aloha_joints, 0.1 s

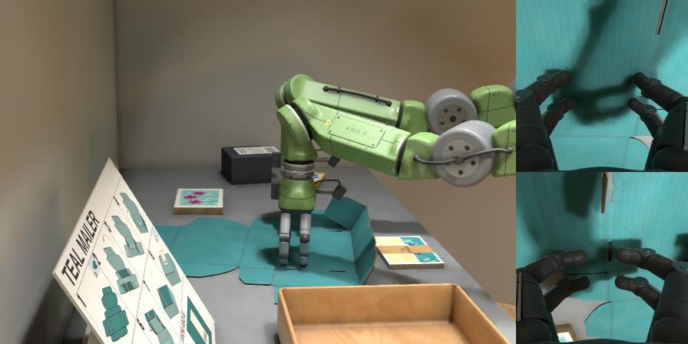R joints -5 12 52 37 47 -127 -47, 581 -143 32, -1 3 -100, -14 99 4, 29, tips 18 -23 130, 18 23 130, -18 23 131, -18 -23 131. L joints -19 10 52 37 42 -123 -21, 554 30 16, 1 0 -100, -13 99 0, 71, tips 18 43 145, 18 -43 145, -18 -42 145, -18 43 145. Torso joints 677. Base. Camera 353 1311 517, 20 -94 -26, -98 -21 2
[-0.340, 0.177, 0.910, 0.648, 0.737, -2.139, -0.360, 0.56, 0.018, 0.043, 0.145, 0.018, -0.043, 0.145, -0.018, -0.042, 0.145, -0.018, 0.043, 0.145, -0.090, 0.218, 0.901, 0.644, 0.826, -2.221, -0.825, 0.23, 0.018, -0.023, 0.130, 0.018, 0.023, 0.130, -0.018, 0.023, 0.131, -0.018, -0.023, 0.131, 0.677, 0.000, 0.000, 0.000]

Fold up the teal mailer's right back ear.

[-0.338, 0.193, 0.861, 0.640, 0.713, -2.093, -0.385, 0.59, 0.019, 0.043, 0.145, 0.018, -0.046, 0.147, -0.018, -0.043, 0.145, -0.018, 0.036, 0.147, -0.013, 0.430, 0.723, 0.542, 0.829, -2.119, -0.957, 0.23, 0.018, -0.022, 0.130, 0.018, 0.023, 0.130, -0.018, 0.023, 0.131, -0.018, -0.024, 0.131, 0.676, 0.000, 0.000, 0.000]
